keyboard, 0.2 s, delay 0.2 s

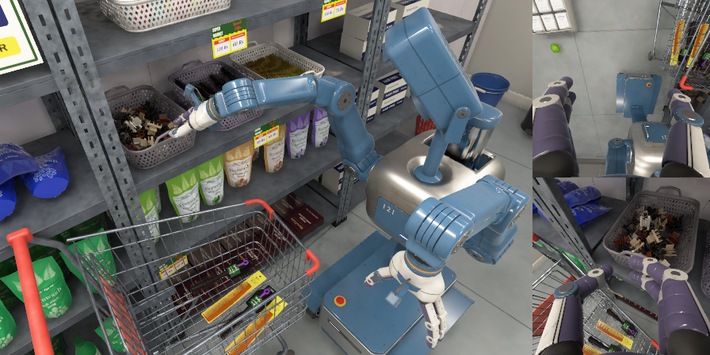R -242 591 842, -77 57 29, 35 0 94, 21, tips 0 -20 145, 12 18 146, -12 18 146. L 252 665 360, 0 100 0, -64 0 77, 126, tips 0 75 145, 12 -74 147, -12 -74 147. Camera 1706, 0 68 74, 100 0 0

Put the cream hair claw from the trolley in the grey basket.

esc
